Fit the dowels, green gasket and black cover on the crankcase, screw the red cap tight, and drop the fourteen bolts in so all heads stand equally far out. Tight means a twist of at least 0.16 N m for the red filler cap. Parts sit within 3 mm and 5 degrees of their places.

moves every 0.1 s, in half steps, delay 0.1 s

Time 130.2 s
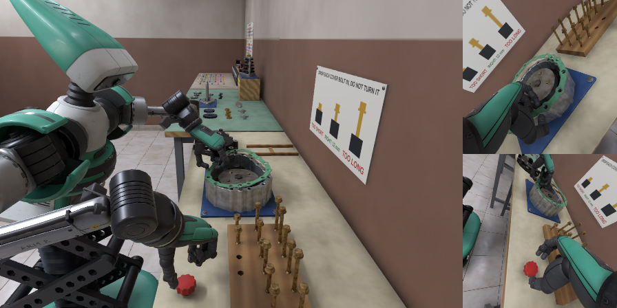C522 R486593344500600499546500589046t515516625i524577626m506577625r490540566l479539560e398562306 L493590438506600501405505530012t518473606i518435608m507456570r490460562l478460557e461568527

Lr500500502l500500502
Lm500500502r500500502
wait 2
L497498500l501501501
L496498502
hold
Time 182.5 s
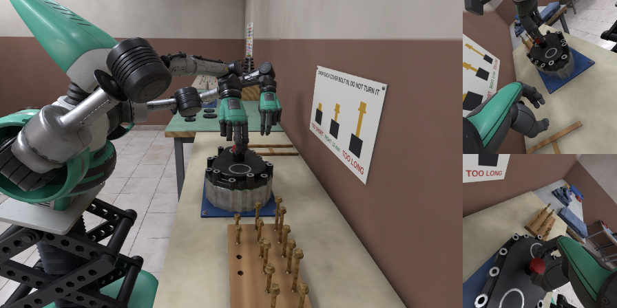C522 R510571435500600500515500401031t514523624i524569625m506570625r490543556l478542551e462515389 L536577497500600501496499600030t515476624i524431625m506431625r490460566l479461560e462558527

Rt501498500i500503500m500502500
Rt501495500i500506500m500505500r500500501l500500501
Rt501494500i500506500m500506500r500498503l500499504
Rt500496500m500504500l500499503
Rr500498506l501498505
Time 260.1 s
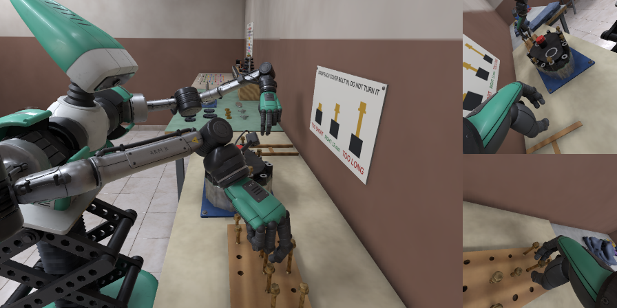C522 R522587351504600497579495439021t515529624i524565626m506565626r490540566l479539559e433543314 L536577497500600501496499600030t515476624i524431625m506431625r490460566l479461560e462558527

Ri500493499m500494499
Rt500505500m500496499
Rt500504499i500497499
Rt500501500i500499500
Rt500502499
Rt500506498i499498499m500498499r500500498l500501499
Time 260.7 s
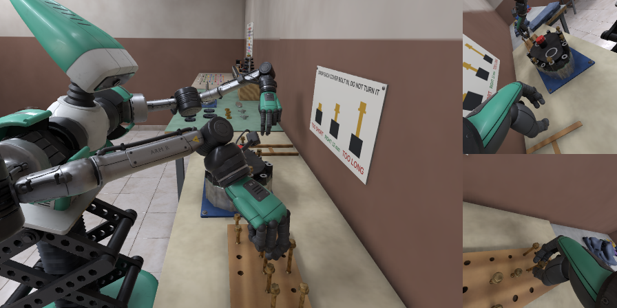C522 R522586351504600497579495439006t515536624i524557625m506558625r490540566l479539559e433543314 L536577497500600501496499600030t515476624i524431625m506431625r490460566l479461560e462558527

Rt500501500i500499500m500499500r499500500l500501500
R500484500t500503499i500498499m500498499r500500499l500500499
R500458500t501506498i500497499m500497499r500500497l500500497
R500426500
R500406500m500497499r500500497
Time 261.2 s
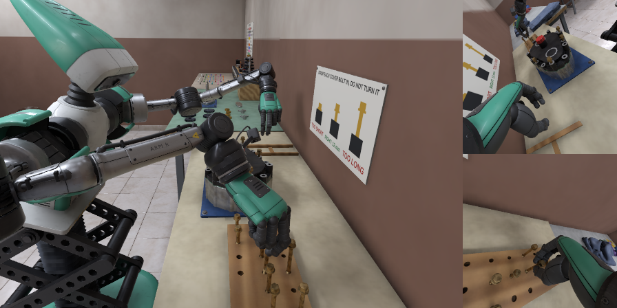C522 R522582351504600497579495439000t515540623i524555624m506556624r490540563l479539557e433541314 L536577497500600501496499600030t515476624i524431625m506431625r490460566l479461560e462558527

R500398513500496500500r500500497l501501498
R502400535500488500500t500505499l501501498
R504420566500480500500t500506498i499497499r500500497l500501498
R506450595499470502500r500501497l500500498
R507476613499466502500l500500498
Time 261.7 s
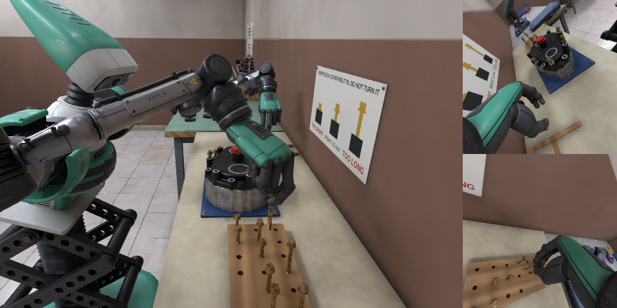C522 R523559360504600498585495447000t516542623i523555624m506556624r490540559l479541554e438533320 L536577497500600501496499600030t515476624i524431625m506431625r490460566l479461560e462558527

R509486620500464500500t500504499r500501498l500501498
R509488620501462498500i500498500
R507486619501462498500r499501499l500501499e536476541
R507486619501464498500t500503499e537474547
R507486619500464500500t500501500i499499500m500498500r500501500e537474552
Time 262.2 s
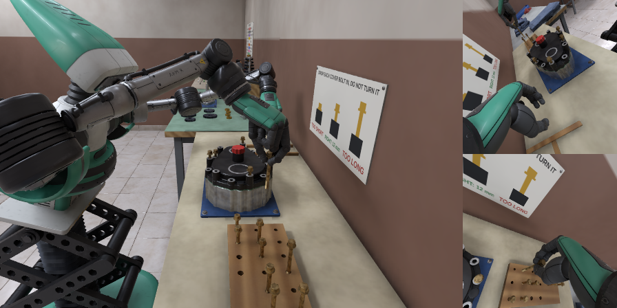C522 R525556389504600498597495477000t516541623i524555625m506556624r490542557l478542551e448526331 L536577497500600501496499600030t515476624i524431625m506431625r490460566l479461560e462558527

R507492616500464500500t499500500m500499500r500500501l500499501e537480552
R508498609501466498500t500499500r500500502l501499502
R506512583503474500500r500499503l501499503
R502532544503486500500i501500500r500499503l501499503
R501536511r500499503
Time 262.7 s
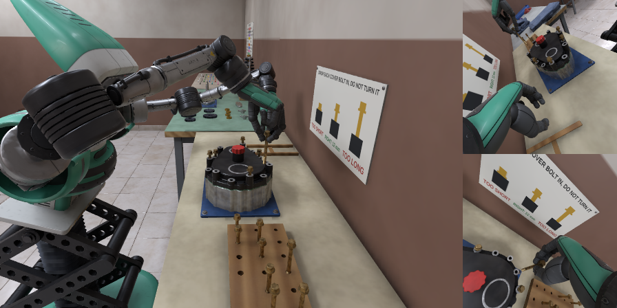C522 R526556415504600499600496504001t515539623i523555625m506556625r490541559l479540554e456524341 L536577498500600501496499600030t515476624i524431625m506431625r490460566l479461560e462558527

Rm500500501l500499502
R500504497500500500500t500500501r500500502l500500502
Rt500499501r500500502
Rm500500499
Ri499501500m500501499
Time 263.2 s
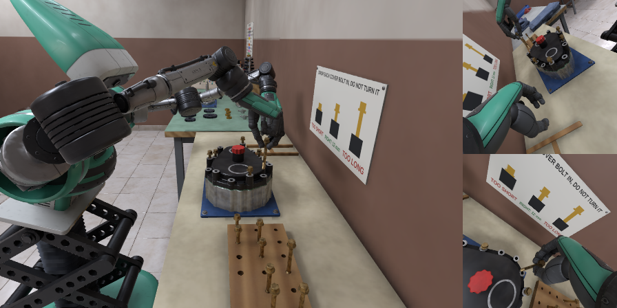C522 R527560415505600500600496505002t515538624i524555625m506556626r490541563l478540557e456526341 L536577498500600501496499600030t515476624i524431625m506431625r490460566l479461560e462558527

R498500499r500500501l500500501
Rt500501500i500499500m500499500
hold
hold
R499500502496500499500
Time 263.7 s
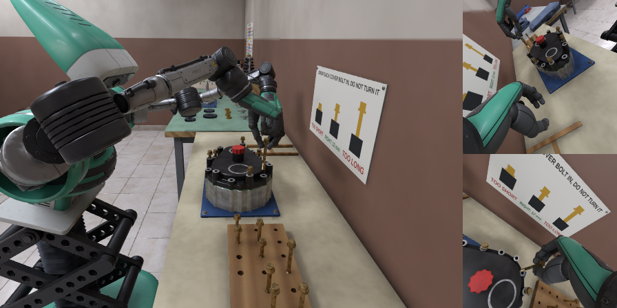C522 R526560415504600500600496505002t515538624i524555625m506556625r490541564l478540558e456526340 L536577497500600501496499600030t515476624i524431625m506431625r490460566l479461560e462558527

R497502500491500498500
R496504502490500497500
R497504500488500495500
R497504500487500497500
R497504500488500498500
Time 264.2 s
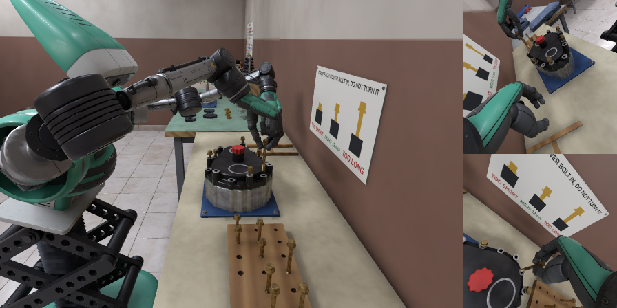C522 R526561415507599492600493505002t515538625i524555625m506556625r490541564l478540558e457524343 L536577497500600501496499600030t515476624i524431625m506431625r490460566l479461560e462558527

R497502500
hold
hold
hold
hold
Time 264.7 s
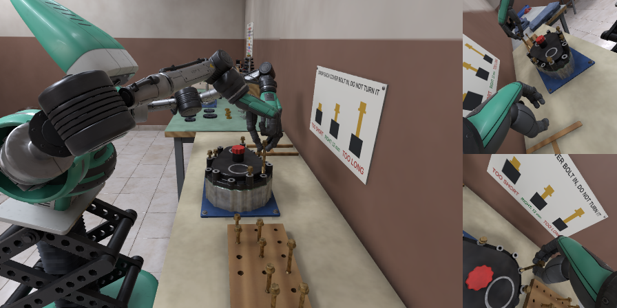C522 R526561415507599488600493505002t515538625i524555625m506556625r490541564l478540558e457524343 L536577497500600501496499600030t515476624i524431625m506431625r490460566l479461560e462558527

R500502500
R501504498
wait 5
R500500500
R501500498e496492502
R501504498e496492502
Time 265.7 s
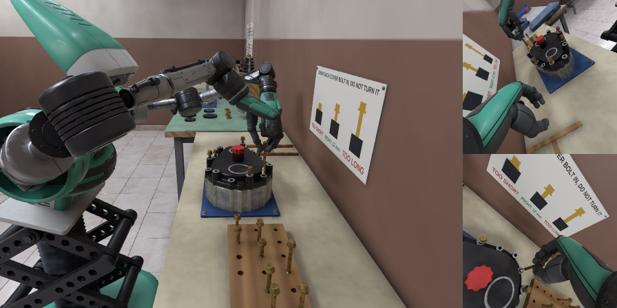C522 R526562415507599488600493505002t515538625i524555625m506556625r490541564l478540558e457524343 L536577497500600501496499600030t515476624i524431625m506431625r490460566l479461560e462558527

R500506500e498500499
R499512502
R498518499
R498532499
R498546499
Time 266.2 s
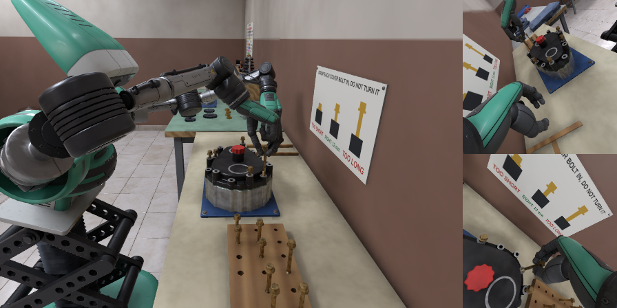C522 R526566414507599489600493505002t515538624i524555625m506556625r490541564l478540558e457525343 L536577497500600501496499600030t515476624i524431625m506431625r490460566l479461560e462558527

R500550500t500499500i500501500m500501500
R500544500t500501500i500499500m500499500
R500526500t500499500i500502500m500501500
hold
hold
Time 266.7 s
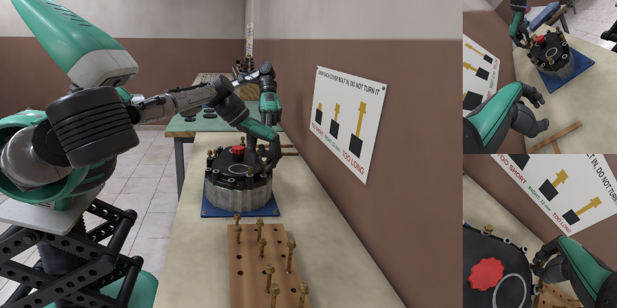C522 R526575415507599488600493505004t515537625i524556625m506557625r490541564l478540558e459528342 L536577497500600501496499600030t515476624i524431625m506431625r490460566l479461560e462558527

hold
Rt500502500i500498500m500498500
Rt500502500i500499500m500498500
Rt500497500i500503500m500503500r500500501l501499501
Rt500492499i500508500m500508499r500500502l500500501
Rt499491500i499509500m500510500l500500501
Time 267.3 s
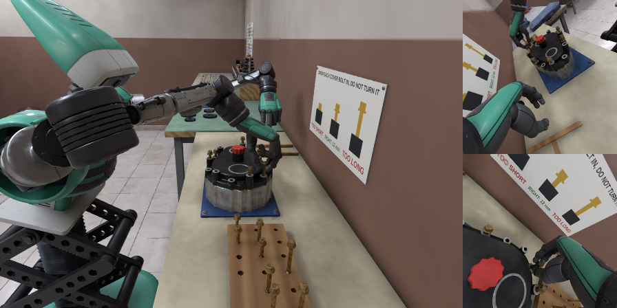C522 R526575414507599489600493505008t516535625i524559625m506558626r490541565l479539558e459528342 L536577497500600501496499600030t515476624i524431625m506431625r490460566l479461560e462558527

Rl500500501
Rt500497500i500503500m500503500
hold
hold
hold
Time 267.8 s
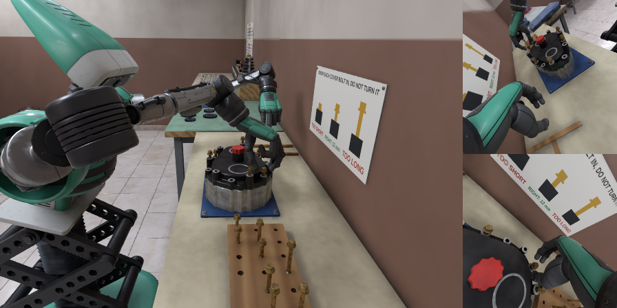C522 R526575414507599489600493505023t515528625i524566625m506566625r490541566l479539560e459528342 L536577497500600501496499600030t515476624i524431625m506431625r490460566l479461560e462558527

hold
R500484500e494488500
R500454500
R502444476
R504466433503500500500
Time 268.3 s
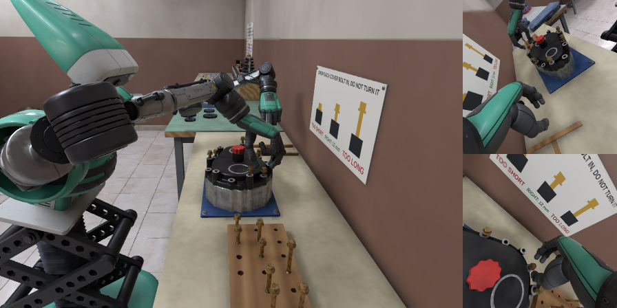C522 R526570414508599489600493505024t515528624i524566625m506566625r490541566l479539560e457526341 L536577497500600501496499600030t515476624i524431625m506431625r490460566l479461560e462558527

R511494394506500502500
R512508377506500502500e448536422
R512512377506500502500e441534427
R511512378507500501500
R513512380506500502500
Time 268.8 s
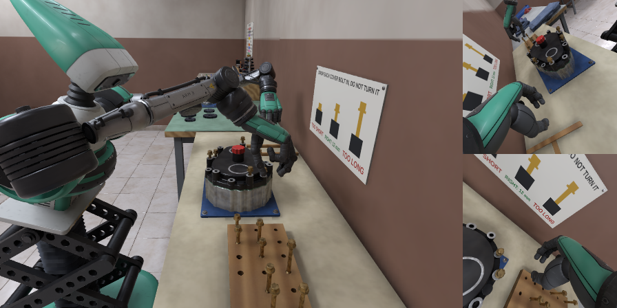C522 R529569388506600493600494505024t515528624i524566625m506566625r490541566l479539560e445535324 L536577497500600501496499600030t515476624i524431625m506431625r490460566l479461560e462558527

R512514377506500502500
R514512378506500502500
R511514378506500502500
R510526398504500501500
R505554429503500500500e470524483
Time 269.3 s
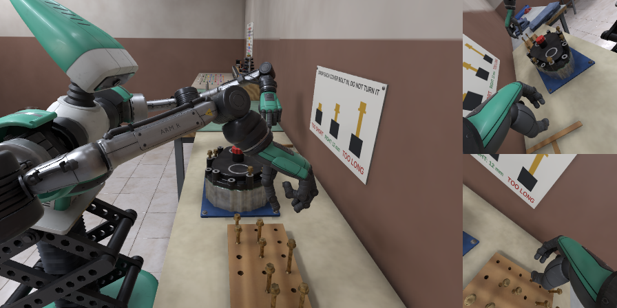C522 R533572358505600499600496505024t515528624i524566625m506566625r490541566l479539560e434545314 L536577497500600501496499600030t515476624i524431625m506431625r490460566l479461560e462558527

R504570464
R500566487
R498546499
R499520502
R500504500
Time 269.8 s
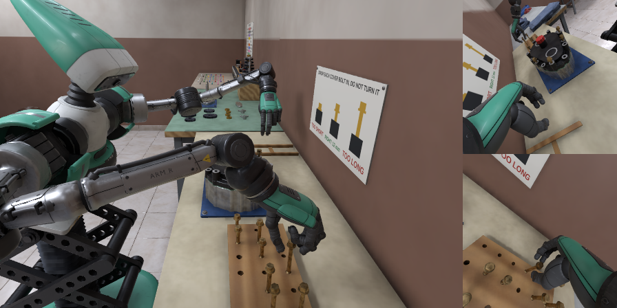C522 R534586351505600500600495505024t515528624i524566625m506566625r490541566l479539560e431549312 L536577497500600501496499600030t515476624i524431625m506431625r490460566l479461560e462558527

hold
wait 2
Rt500506500i500495500m500495500
hold
Rt500506500i500494500m500495500
R497500500t500505500i500495500m500495500
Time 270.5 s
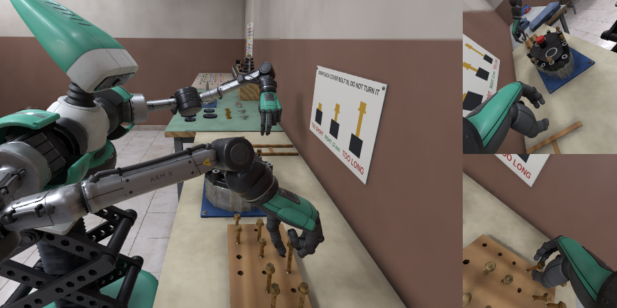C522 R534586351505600500600495505014t515533625i524562626m506562625r490541566l479539560e431549312 L536577497500600501496499600030t515476624i524431625m506431625r490460566l479461560e462558527

Rt500503499i499498499m500499499
Rt500507498i499496499m500496499r500500498l500500498
Rt500501500i500499500m500499500r500499500l501500500
Rt500503499i500498500m500498500r500500499l501500500
Rt501506498i500496499m500497499r500500498l500500498
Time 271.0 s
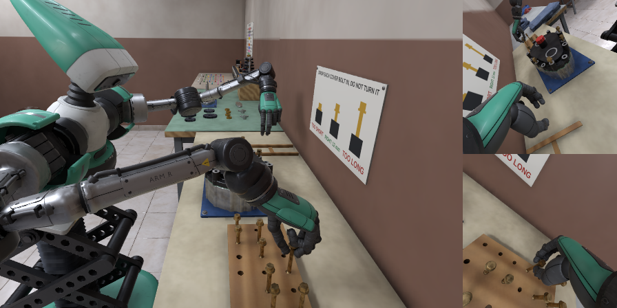C522 R533587351505600500600495505004t515538624i523557625m506558625r490540565l479539559e431549312 L536577497500600501496499600030t515476624i524431625m506431625r490460566l479461560e462558527

R500498500t500498500i500500501m500499500r500500501l500500501
Rt499496502i500501501m500500501l500500501
Rt499495502i500502501
Rt500498501i500501500
hold
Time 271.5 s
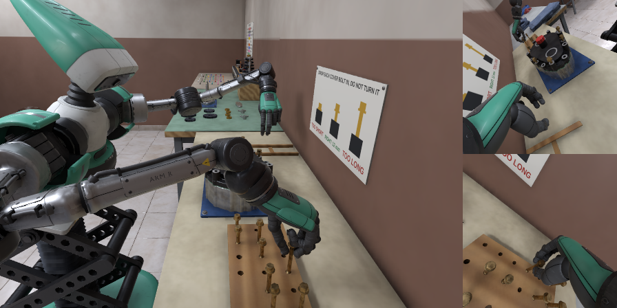C522 R534586351505600500600495505007t515536625i524557626m506557626r490540566l479539559e431549312 L536577497500600501496499600030t515476624i524431625m506431625r490460566l479461560e462558527

hold
hold
R500474500
R500444500
R499418502
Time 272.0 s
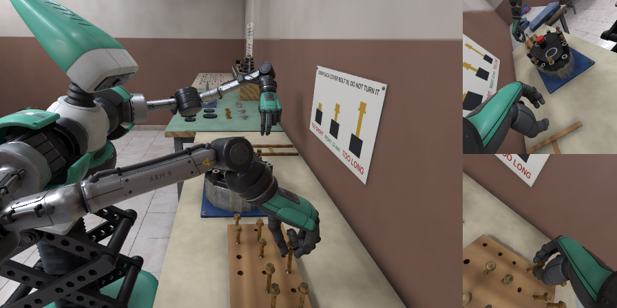C522 R534584351505600500600495505007t515536625i524558626m506557626r490540566l479539559e431548312 L536577497500600501496499600030t515476624i524431625m506431625r490460566l479461560e462558527

R495410506t500501500
R484412528e509470511
R469424552e505468510
R454446579
R445464590
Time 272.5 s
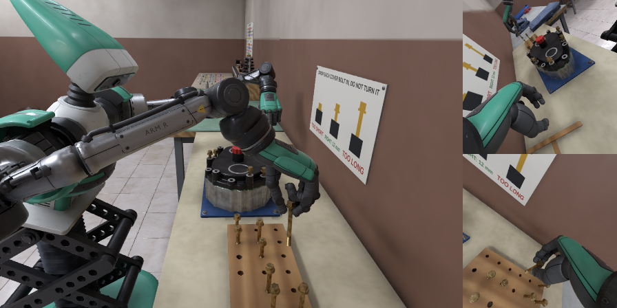C522 R529564358505600500600495505007t515536625i524558626m506557626r490540566l479539559e433541314 L536577497500600501496499600030t515476624i524431625m506431625r490460566l479461560e462558527

R443474596
R443476596
R443476596502500501500t500500499e514468517
R443476596e516462521
R443474596e519458527
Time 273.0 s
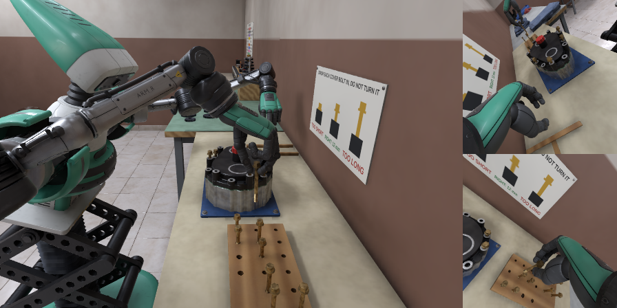C522 R515557381505600500600495505007t515536624i524558626m506557626r490540566l479539559e436535318 L536577497500600501496499600030t515476624i524431625m506431625r490460566l479461560e462558527

R443476596
R443476596e534466537
R443476596e538466542
R445484590
R451496579
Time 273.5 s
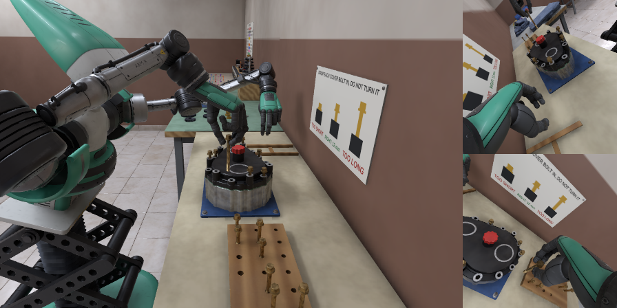C522 R500552405505600500600495505007t515536624i524558626m506557626r490540566l479539559e444525328 L536577497500600501496499600030t515476624i524431625m506431625r490460566l479461560e462558527

R469518549
R488534521
R499528502
R500512497
hold
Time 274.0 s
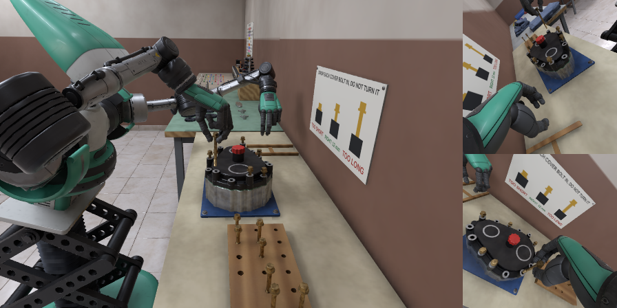C522 R495556414505600500600495505007t515536624i524558626m506557626r490540566l479539559e446524330 L536577497500600501496499600030t515476624i524431625m506431625r490460566l479461560e462558527

hold
R500498500
hold
hold
hold
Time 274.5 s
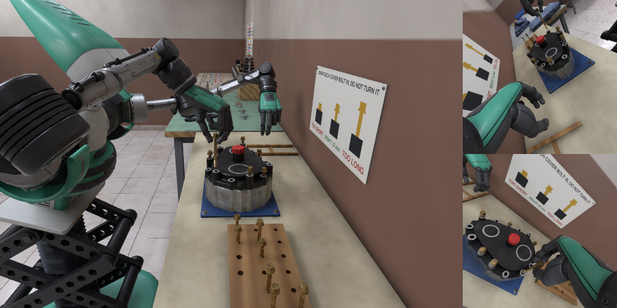C522 R495556414504600500600496505007t515536624i524558626m506557626r490540566l479539559e446524330 L536577497500600501496499600030t515476624i524431625m506431625r490460566l479461560e462558527

hold
hold
hold
R503502497
R504506495
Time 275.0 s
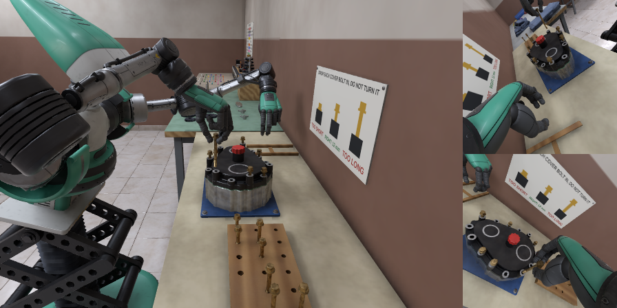C522 R495556414505600500600495505007t515536624i524558626m506557626r490540566l479539559e446525330 L536577497500600501496499600030t515476624i524431625m506431625r490460566l479461560e462558527

R504510495
R501510498
R500506500
hold
hold
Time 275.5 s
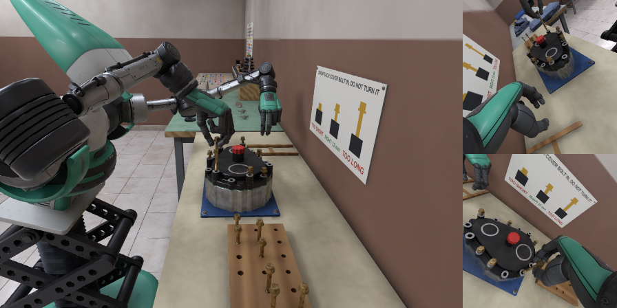C522 R496558413504600500600496505007t515536624i524558626m506557626r490540566l479539559e446526330 L536577497500600501496499600030t515476624i524431625m506431625r490460566l479461560e462558527

hold
hold
R498502499
R498508499
R498514499
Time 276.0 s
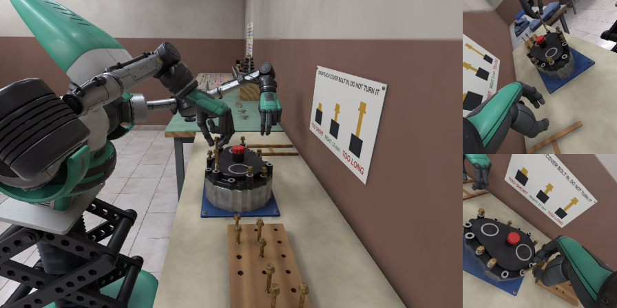C522 R496559413505600500600495505007t515536624i524558626m506557626r490540566l479539559e446526330 L536577497500600501496499600030t515476624i524431625m506431625r490460566l479461560e462558527

R500518500
R499528502e498504496
R499538502e498504496
R498546499
R498548499
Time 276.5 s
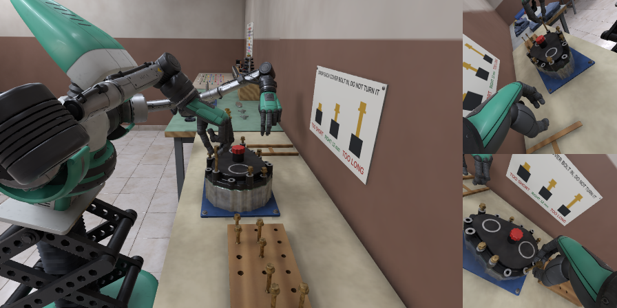C522 R496566413505600500600495505007t515536624i524558626m506557626r490540566l479539559e447527329 L536577497500600501496499600030t515476624i524431625m506431625r490460566l479461560e462558527

R498546499
R499534502t500501500
R499520502
hold
hold
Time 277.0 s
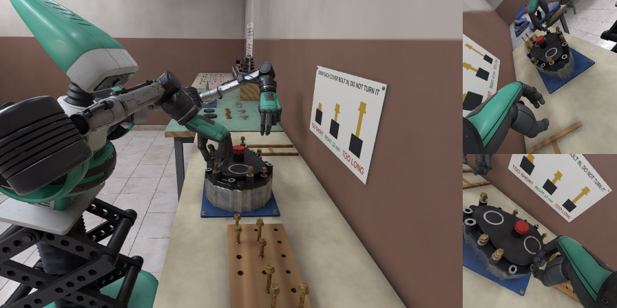C522 R496574413505600500600495505009t515535624i524559626m506558626r490540566l479539560e448530328 L536577498500600501496499600030t515476624i524431625m506431625r490460566l479461560e462558527

Rt500502500i500498499
hold
Rt500498500i500502500m500504500
Rt500492500i500509500m500510500
Rt501491499i499509499m500510499
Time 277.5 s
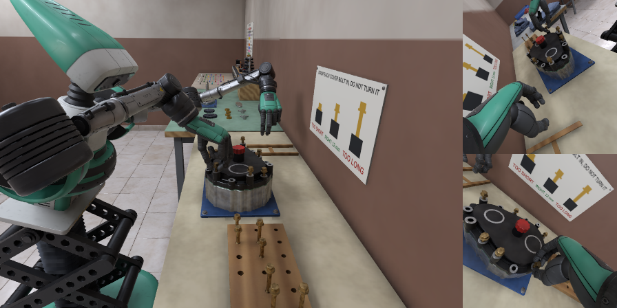C522 R496574413504600500600496505011t515534625i524560626m506560626r490540566l479539560e448530328 L536577497500600501496499600030t515476624i524431625m506431625r490460566l479461560e462558527

Rt500495500i499505500m500505500
Ri500501500
Rm500499500
hold
hold
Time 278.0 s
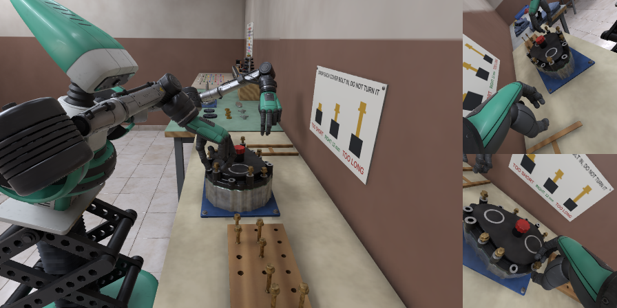C522 R496574413505600500600496505024t515527625i524566625m506567625r490540566l479539560e448530328 L536577497500600501496499600030t515476624i524431625m506431625r490460566l479461560e462558527

R500492500
R500466500
R505448491
R524462460500504500500
R545492425500510500500e469524463
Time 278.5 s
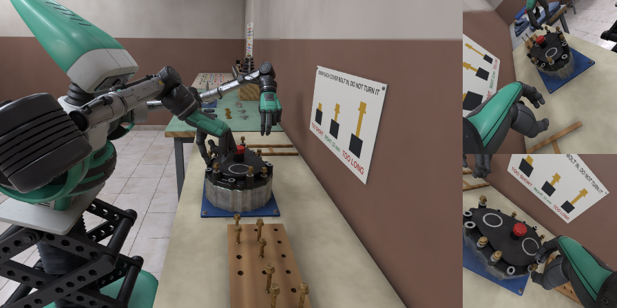C522 R496568412505600500600495505024t515527625i524566625m506566625r490540566l479539560e446530327 L536577498500600501496499600030t515476624i524431625m506431625r490460566l479461560e462558527

R557516404500512500500e464536456
R560524399500512500500e464540459
R558526400500512500500e467540464
R558528400498512499500e471538470
R560528401498512499500e475532477
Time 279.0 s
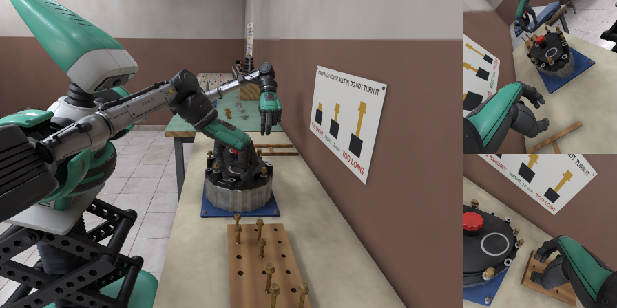C522 R511572388504600500600496495024t515527625i524566625m506566625r490540566l479539560e438539317 L536577497500600501496499600030t515476624i524431625m506431625r490460566l479461560e462558527

R556534406498512499500
R538554433500508500500
R521572463500504500500
R509570486
R503554497
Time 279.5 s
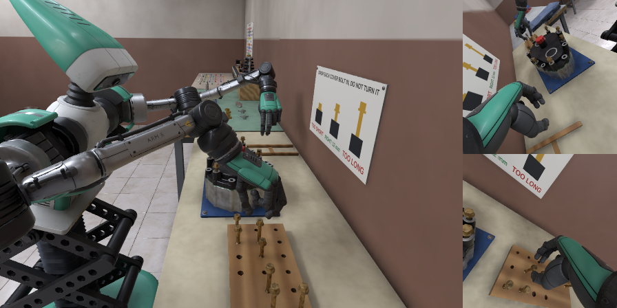C522 R521585371504600499599496488024t515527625i524566625m506566625r490540566l479539560e434546314 L536577497500600501496499600030t515476624i524431625m506431625r490460566l479461560e462558527

R497530500
hold
hold
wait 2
Rt500504500i500497500m500497500
R499498502t500506500i500495500m500495500
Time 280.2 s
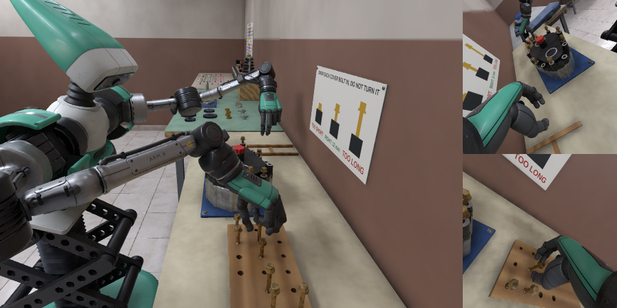C522 R521590371504600499599496488024t515527625i524566625m506566625r490540566l479539560e434548314 L536577497500600501496499600030t515476624i524431625m506431625r490460566l479461560e462558527

Ri500495500
Rt500505500i500495500m500495500
Rt500502500i500497500m500498500
Rt501505498i499498499m500498499r500500499
Rt500502500i500498500m500498500r499500500
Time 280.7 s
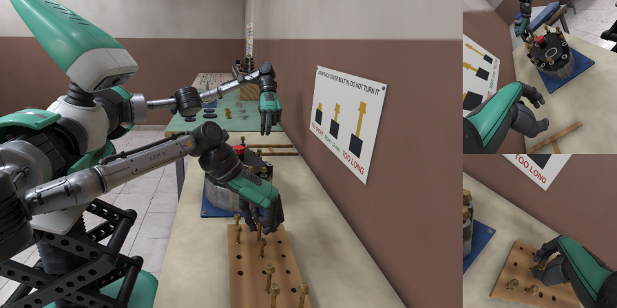C522 R521590372504600499599496488009t515535624i524559625m506560625r490540566l479539560e434547314 L536577497500600501496499600030t515476624i524431625m506431625r490460566l479461560e462558527

Rt500503499i500498500m500499500r500500499
Rt500506498i500497499m500497499r500500498l500500498
R500484500t500500501i500499500m500499500r501500500l500499500
R500458500t500501500i500499500m500499500l500499500
R500428500t500504499i499498500m500497499r500501499l500500499e500476506
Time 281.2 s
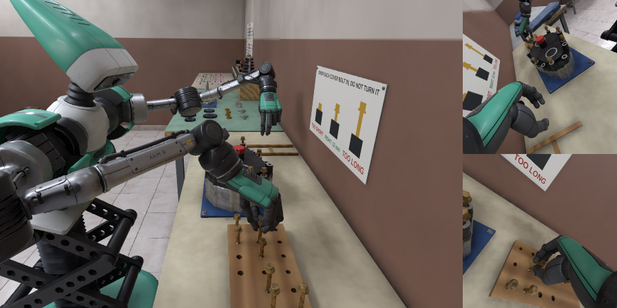C522 R521587372504600499599496488004t515538624i524557625m506558625r491540565l479538559e434547314 L536577497500600501496499600030t515476624i524431625m506431625r490460566l479461560e462558527

R497408500t501509497i499495499m500495498r499500497l501500497e504470508
R499394502t500506498i499497499m500497499l501501497e507466511
R500386503t500503499i500498499r500500497l501501497e511464515
R501386514t500501500i500499500m500499500r500500497e518454523
R500392534t499500500i501500500r500501498l500501498
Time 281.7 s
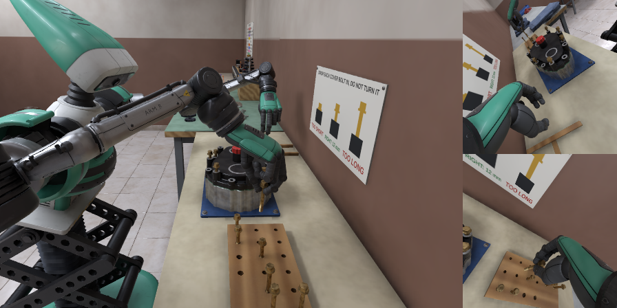C522 R521561372504600499599496488001t515540623i523555625m506557625r490540561l479540555e436538317 L536577497500600501496499600030t515476624i524431625m506431625r490460566l479461560e462558527

R501414564498498499500t499499500m500499500l500501500
R501448592500494500500i500501500r500501500l500500501
R501480611500492500500r500500501e546458554
R501500616500494500500r500500502l500499502e547464558
R501508616500494500500e546470560
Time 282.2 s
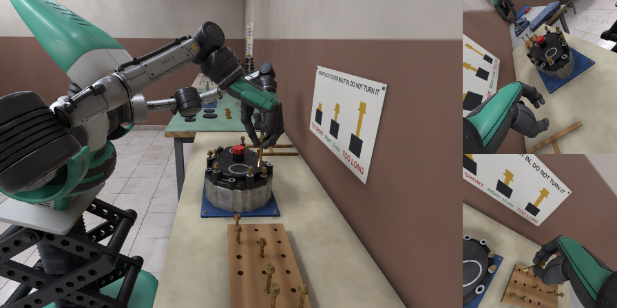C522 R521550395504600499600496492003t515538624i524556625m506557625r490541561l479540556e447527330 L536577497500600501496499600030t515476624i524431625m506431625r490460566l479461560e462558527

R500512618501494498500r500500502e545470567
R500512618501492498500
R500512618501492498500t501500500l500500501
R501512619500492500500
R501512619500494500500e536482588
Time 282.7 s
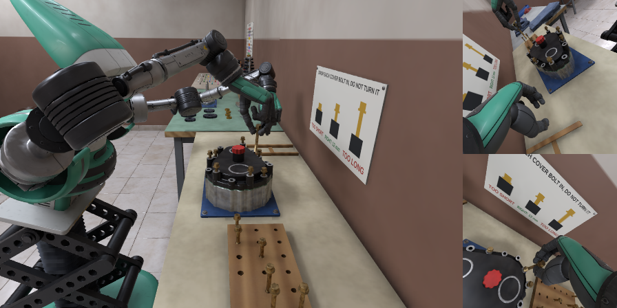C522 R521553424504600499600496498003t515538624i524556625m506556625r490541563l478539557e458521348 L536577497500600501496499600030t515476624i524431625m506431625r490460566l479461560e462558527

R500512618500494500500m500501500r500500501e530484591
R500510618501494498500e526490593
R499516612501494498500t499500500e525498592
R502522606501494498500m500499500e519504586
R501530579501494498500t500502500i500499500r500500499e514508564
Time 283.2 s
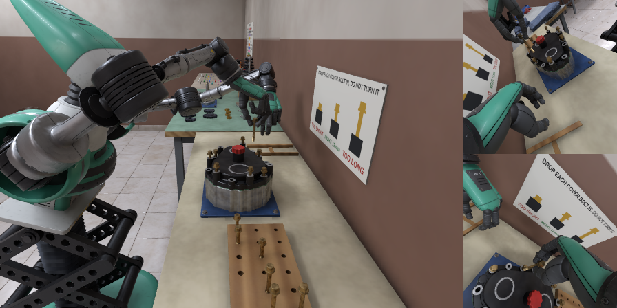C522 R521557453504600499600496503004t515538624i524556625m506557625r490541564l478539558e465519372 L536577498500600501496499600030t515476624i524431625m506431625r490460566l479461560e462558527

R499542541m500498499r500500498l501500499
R499536510l501500498
R500522497
hold
Rt500501500m500500501l500500501
